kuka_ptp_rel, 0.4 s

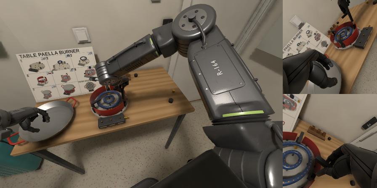R joints 117 19 -128 100 75 -76 122, 561 -119 155, 2 -2 -100, 76 -65 3, 8, tips 11 29 104, 18 49 106, 3 50 106, -8 34 56, -18 33 50. L joints 108 70 -110 122 80 -49 22, 482 222 171, 0 0 -100, -83 56 0, 29, tips 10 -19 104, 18 -60 106, 3 -60 105, -8 -34 55, -18 -33 50. Torso joints 667. Base. Head -26 46. Camera 127 -32 558, 63 -31 -72, -44 -90 0

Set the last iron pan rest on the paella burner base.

R: PTP_REL {A1 1.20, A2 -2.54, A3 -4.04, A4 -0.32, A5 1.35, A6 3.69, A7 1.88}
R: GRIP(0.0)
L: PTP_REL {A1 0.00, A2 0.10, A3 0.00, A4 -0.03, A5 0.09, A6 0.03, A7 -0.15}
L: GRIP(28.5)
